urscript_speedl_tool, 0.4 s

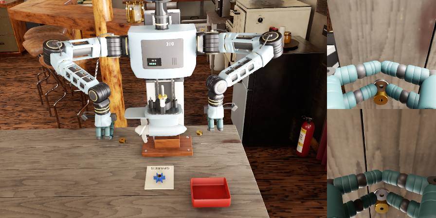R -272 697 1036, 0 100 1, 2 -1 100, 0, tips 19 -6 109, 19 7 108, -19 14 109, -19 -14 109. L 195 699 1075, 1 100 1, -2 1 -100, 0, tips 18 6 108, 19 -7 109, -19 -14 108, -19 13 108. Base. Camera 714, -2 48 88, 100 4 0

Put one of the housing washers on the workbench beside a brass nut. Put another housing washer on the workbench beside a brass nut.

speedl(in_tool([-0.001, 0.000, 0.033, 0.00, 0.00, 0.00]), a=5) # right
rq_move(254) # right
set_thumb([0.000, 0.000, 0.000]) # right
set_index([0.000, 0.000, 0.000]) # right
set_middle([0.000, 0.000, 0.000]) # right
set_ring([0.000, 0.000, 0.000]) # right
speedl(in_tool([0.001, 0.000, 0.030, 0.00, 0.00, 0.00]), a=5) # left
rq_move(255) # left
set_thumb([0.000, 0.002, -0.002]) # left
set_index([0.000, 0.000, 0.000]) # left
set_middle([0.000, 0.000, 0.000]) # left
set_ring([0.000, 0.000, 0.000]) # left
set_base([0.000, 0.000, 0.000])
